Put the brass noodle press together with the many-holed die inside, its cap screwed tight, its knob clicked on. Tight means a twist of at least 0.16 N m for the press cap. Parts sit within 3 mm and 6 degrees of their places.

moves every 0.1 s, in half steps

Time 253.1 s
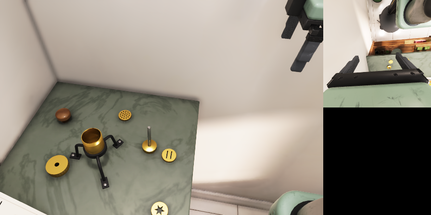C549 R573582358500600500483500401110e609522275

R500500500500500500460
R490502502500500500460
R474504504500500500460
R454512508500500500487
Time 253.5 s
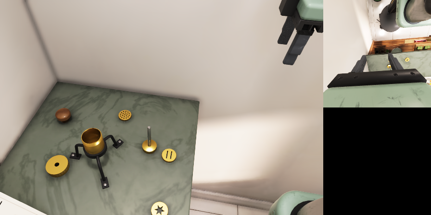C549 R569583359500600500483500401061e608522277

R438526512
R424538516
R414544516
R412548517500500500500
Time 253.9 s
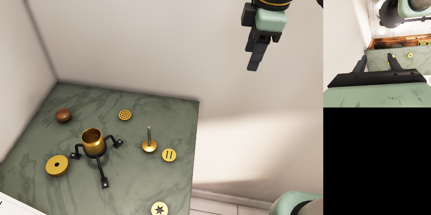C549 R552592362500600500483500401061e601521285

R412550517
R412552517
R412552517
R414552516
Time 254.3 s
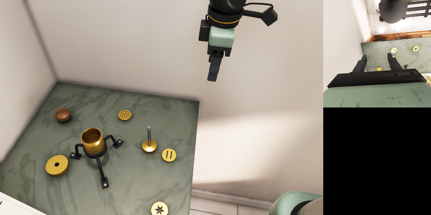C549 R535602365501600500483500401061e589522297

R414554516
R414554518
R414554518
R416556517
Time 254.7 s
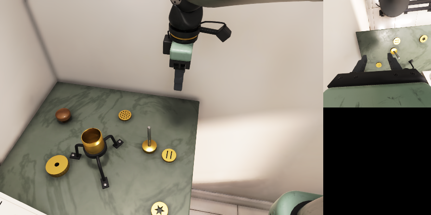C549 R513615370501600500483500401061e575527307

R415556515
R415556515
R415558515
R418560516
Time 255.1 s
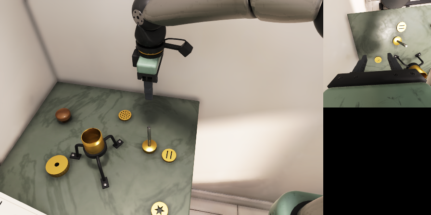C549 R494628373501600500483500401061e560536317

R420560515
R426558515
R434554514
R448544510
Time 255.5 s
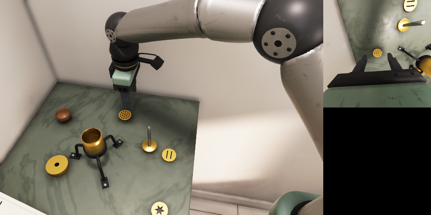C549 R479641376501600500483500401061e546548324

R464534508
R480524504
R490514502
R496508502
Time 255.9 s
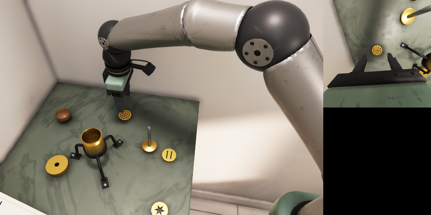C549 R475645377500600500483500401061e542553326

R498504501
R500502500
hold
R500500500
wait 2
R498518501
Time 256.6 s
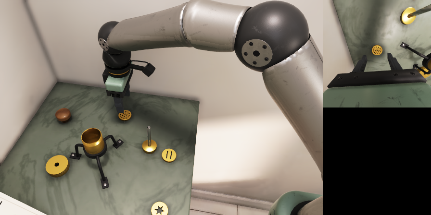C549 R474646377500600500483500401061e541553326

R497536499
R497550499
R499554498
R500548500
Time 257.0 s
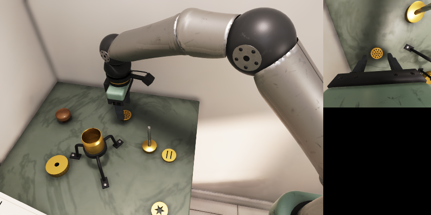C549 R474656377500600500483500401061e539557328

R500536500
R500520500
R500510500
hold
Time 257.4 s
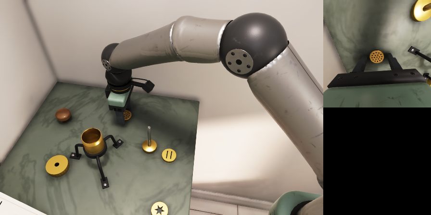C549 R474661377500600500483500401061e537559329

hold
hold
R500500500500500500460
R500500500500500500460
R500500500500500500460
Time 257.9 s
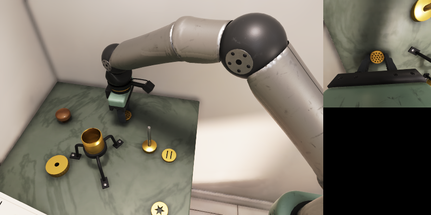C549 R474661377500600500483500401042e537559329

R500500500500500500490
R499494498500500500490
R498484496500500500490
R497468488
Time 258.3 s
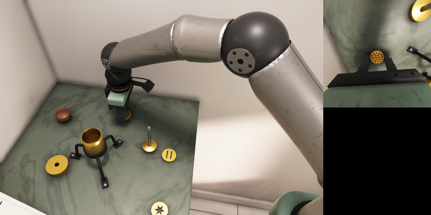C549 R474659376500600500483500401042e538558328

R494452479
R489440468
R484432455
R480428446
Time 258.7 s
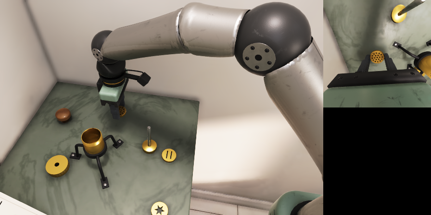C549 R471645368500600500483500401042e540552323

R478428442
R480432439
R479434437
R477436434
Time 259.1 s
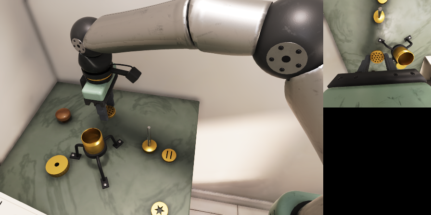C549 R466630354500600500483500401042e543546314

R476440430
R476450430
R477466434
R481484447
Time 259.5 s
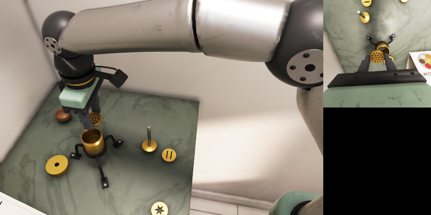C549 R461621339500600500483500401042e543542307

R488504464
R492516480
R497516493
R499510498
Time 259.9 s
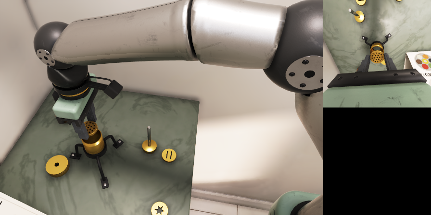C549 R460623335500600500483500401042e542543305

R500506500
hold
hold
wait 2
R502510499
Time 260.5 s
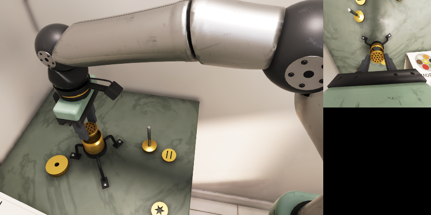C549 R460624335500600500483500401042e542543305

R503520501
R501522502
R500520500
R500516500
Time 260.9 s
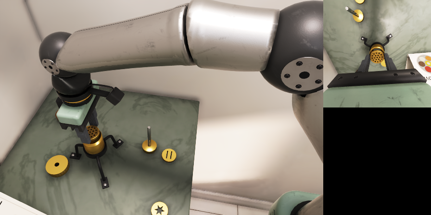C549 R460628335500600500483500401042e541544305

R500512500
R500508500
R500506500
hold
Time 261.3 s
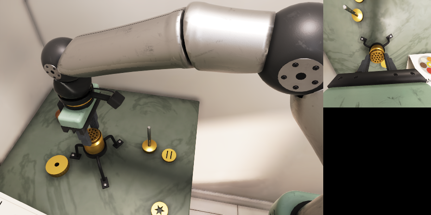C549 R460631335500600500483500401042e541544306

hold
hold
R500500500500500500514
hold
hold
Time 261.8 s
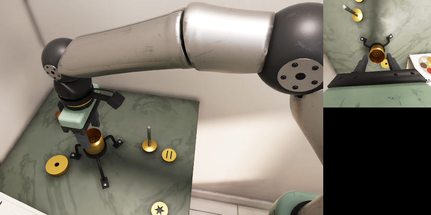C549 R460631335500600500483500401056e541544306

hold
hold
hold
R512488504500500500482
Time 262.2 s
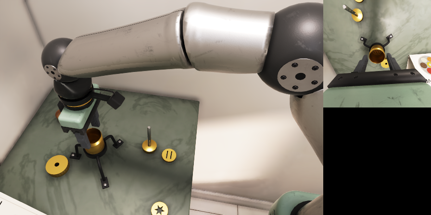C549 R460631335500600500483500401056e541544306

R527476508
R552474516
R572480523
R587486527
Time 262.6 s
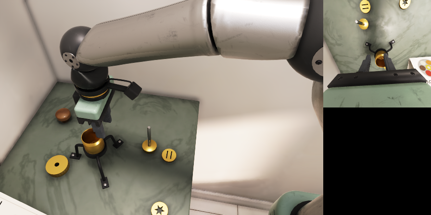C549 R471626339500600500483500401038e549538305

R594492529
R591502528
R581512525
R560520519
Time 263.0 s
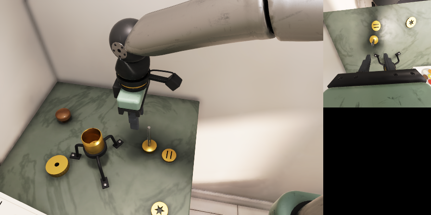C549 R490626345500600500483500401038e562531304

R537522511
R519518505
R507510501
R500504500
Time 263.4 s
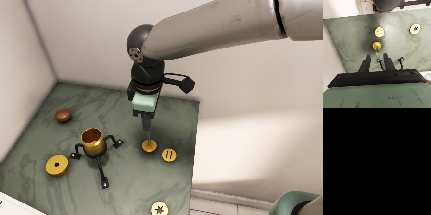C549 R496630346500600500483500401038e564530304

hold
hold
hold
R500516500
R500536500
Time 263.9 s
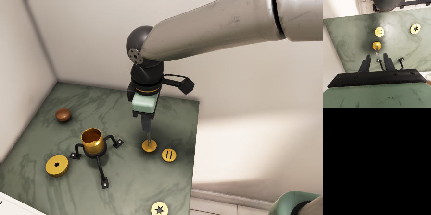C549 R495632346500600500483500401038e564530304

R500550500
R500554500
R500546500
R500534500
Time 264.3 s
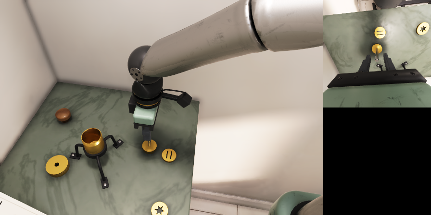C549 R495642346500600500483500401038e559533307

R500518500
R500510500
hold
hold
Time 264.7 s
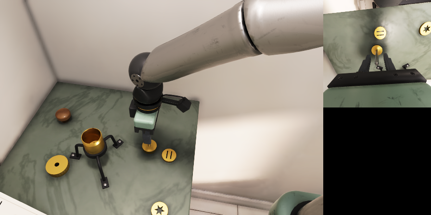C549 R495645346500600500483500401038e558534308

hold
R500500500500500500462
hold
hold
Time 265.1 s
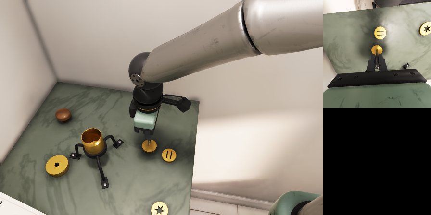C549 R495645346500600500483500401009e558534308

hold
R500492500
R499480498
R495462498
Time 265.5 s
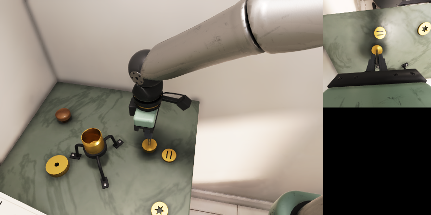C549 R495643346500600500483500401010e559533307

R486444497
R475428493
R461418488
R446416485
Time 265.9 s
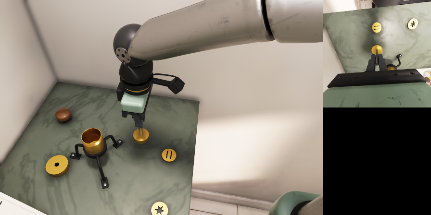C549 R488626344500600500483500401010e561531304

R439420482
R431430479
R422438478
R419450477
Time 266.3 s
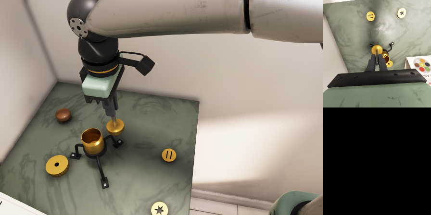C549 R472611339500600500483500401010e555534304

R424466477
R438484480
R455504486
R475512493
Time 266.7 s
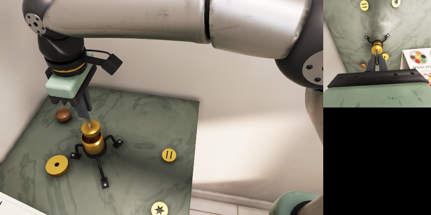C549 R460609335500600500483500401010e545540304

R490512497
R498506501
R500502500
hold
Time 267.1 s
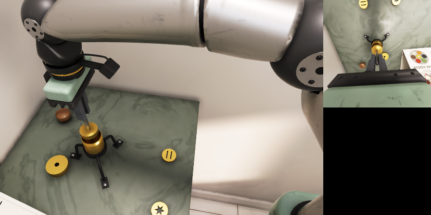C549 R460611335500600500483500401010e544541304

hold
hold
R502506499
R502514499
R500514500
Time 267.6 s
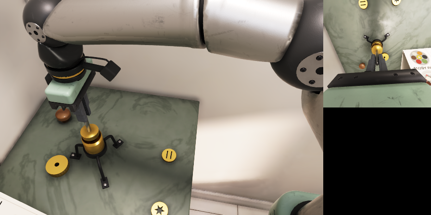C549 R460612335500600500483500401010e544541304

R500510500
R500510500
R500510500
R500518500
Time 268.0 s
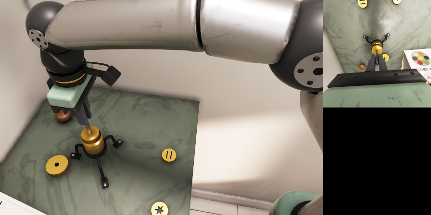C549 R460615335500600500483500401010e544542304

R500528500
R500536500
R502540499
R502534499
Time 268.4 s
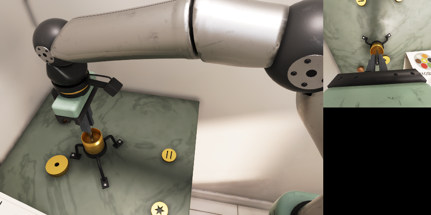C549 R460623335500600500483500401010e542543305

R500524500
R500514500
R500510500
hold
